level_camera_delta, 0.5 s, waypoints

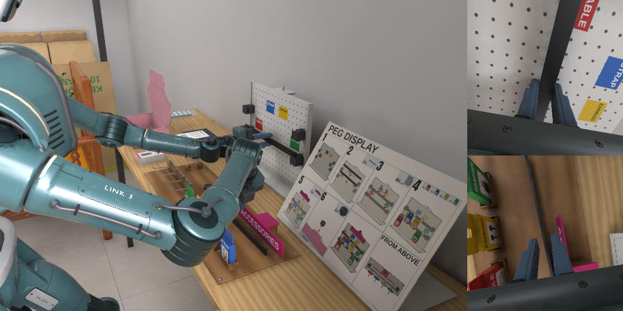R 6 514 860, -10 91 41, 87 -12 48, 19. L 114 439 1166, 89 -1 45, -1 -100 0, 19. Base. Camera 574, 0 39 92, 100 0 0

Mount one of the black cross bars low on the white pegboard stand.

R500500500 L500516499500501502481 B500500500
